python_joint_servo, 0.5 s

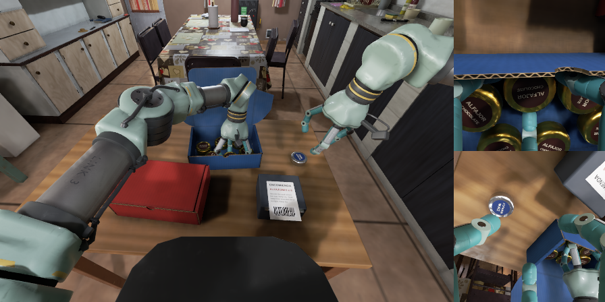R joints 113 55 -102 109 -105 93 111, 493 -253 176, 16 19 -97, -9 98 17, 69, tips 0 -42 147, 37 21 146, -37 21 146. L joints 93 -5 -109 47 -106 107 140, 565 -16 29, -16 10 -98, -55 82 17, 61, tips 0 39 147, 34 -19 147, -33 -19 147. Torso joints 260. Base. Head 0 45. Camera 108 -2 518, 70 0 -71, 0 -100 0
right.servo_j([1.969, 0.957, -1.785, 1.900, -1.825, 1.624, 1.935])
right.gripper.move(0.069)
right.move_thumb(0.000, -0.042, 0.147)
right.move_index(0.037, 0.021, 0.146)
right.move_middle(-0.037, 0.021, 0.146)
left.servo_j([1.619, -0.094, -1.896, 0.817, -1.845, 1.874, 2.440])
left.gripper.move(0.061)
left.move_thumb(0.000, 0.039, 0.147)
left.move_index(0.034, -0.019, 0.147)
left.move_middle(-0.033, -0.019, 0.147)
torso.move(0.260)
base.move(0.000, 0.000, 0.000)
head.move(0.001, 0.785)

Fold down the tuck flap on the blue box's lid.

right.servo_j([1.970, 0.955, -1.784, 1.901, -1.825, 1.624, 1.937])
right.move_middle(-0.037, 0.022, 0.146)
left.servo_j([1.840, -0.016, -1.888, 0.922, -1.821, 1.965, 2.288])
left.gripper.move(0.063)
left.move_index(0.034, -0.020, 0.147)
left.move_middle(-0.034, -0.020, 0.147)
